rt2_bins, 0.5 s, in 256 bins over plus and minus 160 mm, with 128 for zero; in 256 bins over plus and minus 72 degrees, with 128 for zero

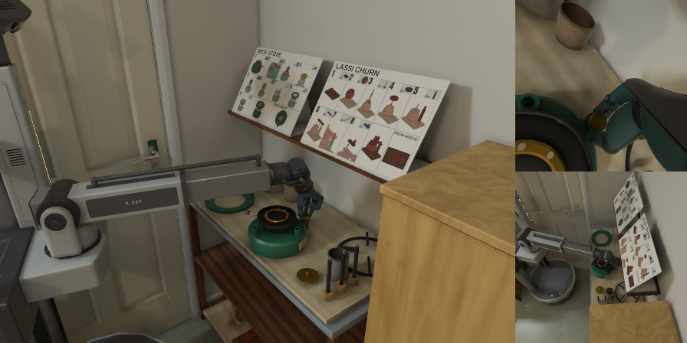R 824 -21 91, -14 -8 -99, 84 52 -16, 23, tips 15 27 122, 24 64 123, 6 65 122, -8 28 65, -17 31 57. Base. Camera 290 -1097 845, 28 86 -43, 95 -33 -3

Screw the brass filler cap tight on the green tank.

0 128 127 128 127 128 82 233 128 128 128 128 128 128 128 128 128 128 128 128 128 128 128 128 128 128
